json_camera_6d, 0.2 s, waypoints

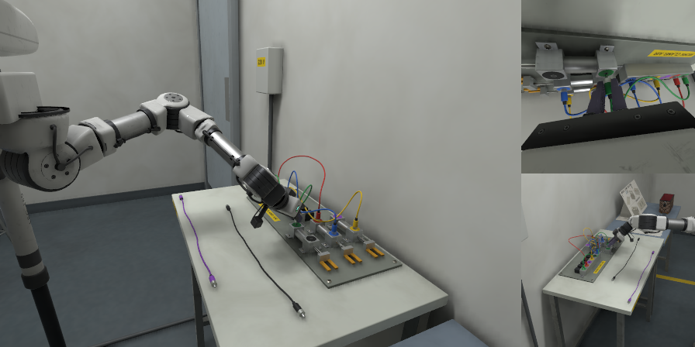R 105 131 878, 47 49 73, -74 -24 63, 13. Base. Camera 1335, 1 -94 -33
{"arm": {"position": [0.105, 0.131, 0.878], "rotation": [-0.489, 0.835, -0.252, -0.737, -0.241, 0.631], "gripper": 0.013}, "base": [0.000, 0.000, 0.000]}

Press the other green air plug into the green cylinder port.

{"arm": {"position": [0.104, 0.143, 0.882], "rotation": [-0.482, 0.836, -0.261, -0.738, -0.227, 0.635], "gripper": 0.000}, "base": [0.000, 0.000, 0.000]}
